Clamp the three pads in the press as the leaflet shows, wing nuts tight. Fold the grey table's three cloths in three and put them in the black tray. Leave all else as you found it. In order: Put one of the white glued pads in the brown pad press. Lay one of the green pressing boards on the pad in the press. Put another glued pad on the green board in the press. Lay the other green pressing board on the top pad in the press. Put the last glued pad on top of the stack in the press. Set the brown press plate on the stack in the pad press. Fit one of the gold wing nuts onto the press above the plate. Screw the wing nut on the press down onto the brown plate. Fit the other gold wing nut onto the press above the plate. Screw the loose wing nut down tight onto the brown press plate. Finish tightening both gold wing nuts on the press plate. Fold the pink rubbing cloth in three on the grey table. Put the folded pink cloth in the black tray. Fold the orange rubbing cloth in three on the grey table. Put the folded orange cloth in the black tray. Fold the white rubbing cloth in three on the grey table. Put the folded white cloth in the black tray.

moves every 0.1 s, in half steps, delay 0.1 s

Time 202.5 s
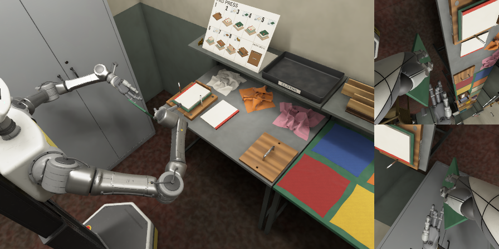C550 R421736495453483587490598514021t530604601i528655604m506628633r485660601e447726362 L392736525586482452485402509021t530395601i529345605m506372633r484334593e262725522

R493478505e487496506 L504476490e508494489
hold
R491494503 L505494493
R491494503
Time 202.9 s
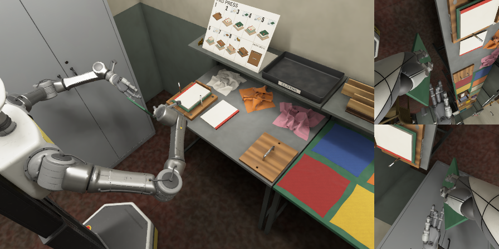C550 R422734495453483587490598514021t530604601i528655604m506628633r485660601e447723362 L391734525586482452485402509021t530395601i529345605m506372633r484334593e262723522

hold
hold
hold
hold
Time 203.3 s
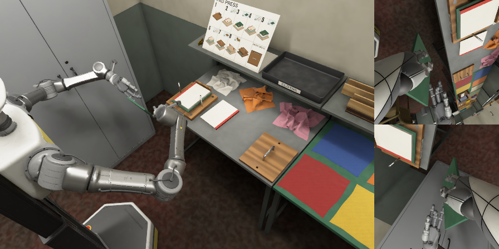C550 R422734495453483587490598514021t530604601i528655604m506628633r485660601e447723362 L391733525586482452484402509021t530395601i529345605m506372633r484334593e262723522

B501500501
B506500500
B513500500
B521500499
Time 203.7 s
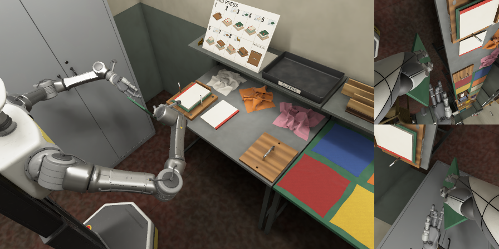C550 R423733497453483587490598514021t530604601i528655604m506628633r485660601e448723364 L392733527586482452484402509021t530395601i529345605m506372633r484335593e264723524

B528500499
B535500499
B540500499
B545500499
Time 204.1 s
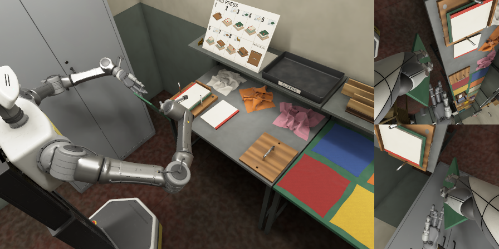C550 R433734507453483587490598514021t530604601i528655604m506628633r485660601e458723373 L403734537586482452485402509021t530395601i529345605m506372633r484335593e274723533

B549499499
B552499499
B554500498
B555500498
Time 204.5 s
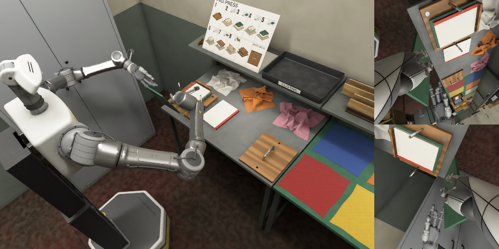C550 R448734521454483587490598514021t530604601i528655604m506628633r485660601e473723388 L419733551586482452485402509021t530395601i529345605m506372633r484334593e289723549

B555500499
B553500499
B551500499
B548499498
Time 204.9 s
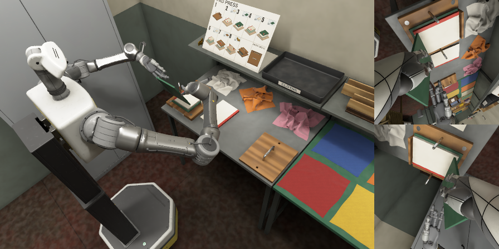C550 R464734537454483587490598514021t530604601i528655604m506628633r485660601e488723403 L435734567586482451485402509021t530395601i529345605m506372633r484334593e305723564

B543499499
B537500499
B531500499
B525500499
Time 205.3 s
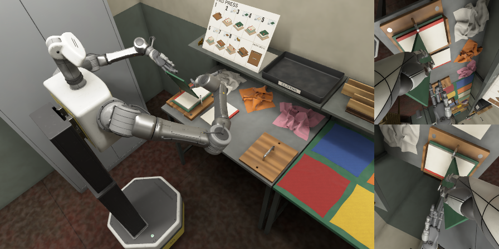C550 R476734547454483587490598514021t530604601i528655604m506628633r485660601e499723413 L447734578585482451485402509021t530395601i529345605m506372633r484334593e316723576

B518500500
B510500500
hold
hold
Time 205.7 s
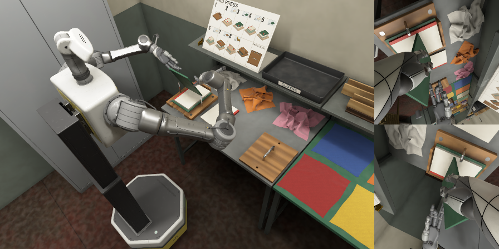C550 R480734551454483587490598514021t530604601i528655604m506628633r485660601e503723417 L450734581585482451485402509021t530395601i529345605m506372633r484334593e320723579

hold
hold
hold
hold
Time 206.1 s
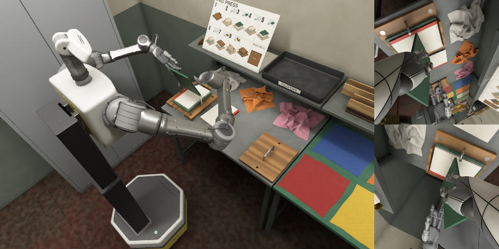C550 R479734551454483587490598514021t530604601i528655604m506628633r485660601e503723417 L450733581585482451485402509021t530395601i529345605m506372633r484335593e320723579

hold
hold
R495500505 L509498495
R500508510 L514504500
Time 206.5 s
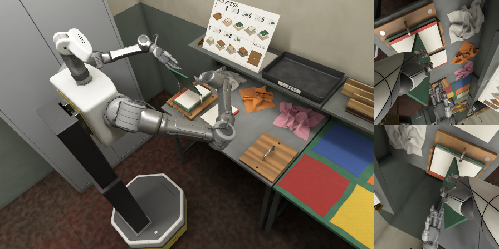C550 R480734551454483587490598514021t530604601i528655604m506628633r485660601e503723417 L450734581585482451485402509021t530395601i529345605m506372633r484335593e321723579

R504516515 L519510505
R507518517 L521514506
R509522518 L521518506
R508524515 L517520505
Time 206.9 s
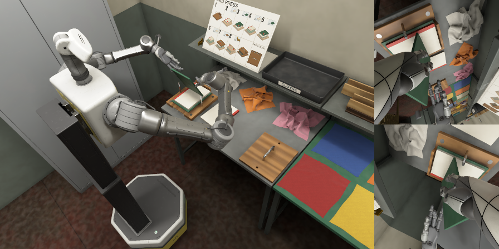C550 R483738554454483587490598514021t530604601i528655604m506628633r485660601e501726420 L453738584585482451485402509021t530395601i529345605m506372633r484335593e325725579

R499524508 L505518493
R488520498 L493516481
R476514488 L484514473
R469512481 L481512470
